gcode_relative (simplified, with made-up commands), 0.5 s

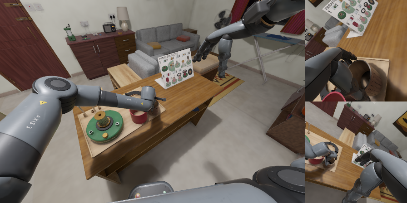R 439 -244 486, 0 0 -100, 97 25 0, 96, tips 17 -13 122, 29 106 123, 6 107 125, -18 107 121. L 627 -73 102, 0 1 -100, -98 22 0, 96, tips 17 13 122, 29 -106 123, 6 -107 125, -13 -40 67. Camera 130 -10 658, 68 -8 -73, -12 -99 0

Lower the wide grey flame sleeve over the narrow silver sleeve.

T2 G91 G1 X-0.2 Y0.0 Z-2.8 A0.0 B0.2 C-0.1 S83.6
T2 M100 (thumb) -0.1 -10.6 1.7
T2 M100 (index) -1.4 7.1 2.0
T2 M100 (middle) 0.0 5.0 -0.3
